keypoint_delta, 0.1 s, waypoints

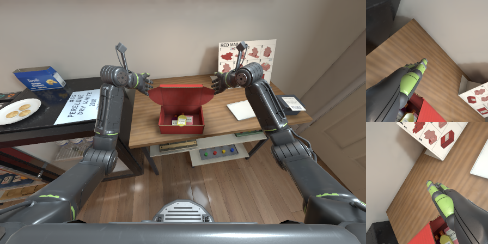R 95 328 525, -88 33 35, 48 59 65, 30, tips 56 103 75, 26 144 97, 4 153 102, -17 145 97, -39 124 84. L -104 331 524, 88 32 36, 48 -60 -64, 28, tips 55 -104 74, 26 -141 100, 4 -153 102, -18 -145 97, -40 -127 80. Base. Head 0 50. Camera 1376, 0 77 64, 100 0 0

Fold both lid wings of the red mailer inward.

R474500481500498500499497501t500500500i500499501m500500500r500499500l500497501 L526499482498501503503496498t500500500i500497496m500500500r500500500l499503504 B500500500 E501499
